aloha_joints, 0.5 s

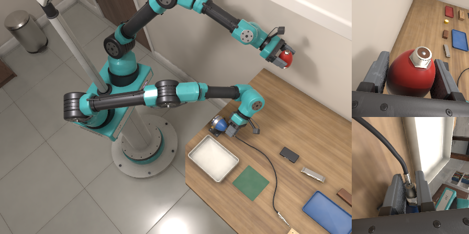R joints -25 84 41 -44 107 59, 732 -9 62, -30 -68 -67, -23 -62 75, 18. L joints -3 39 73 22 1 136, 870 279 328, 92 -18 -35, -20 -98 -1, 60. Camera 952 -580 1396, -33 36 -87, 89 42 -16
[-0.047, 0.683, 1.277, 0.375, 0.017, 2.382, 0.64, -0.435, 1.467, 0.719, -0.763, 1.873, 1.022, 0.19]

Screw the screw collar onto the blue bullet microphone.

[-0.047, 0.683, 1.278, 0.377, 0.016, 2.381, 0.54, -0.436, 1.467, 0.719, -0.764, 1.873, 1.022, 0.35]
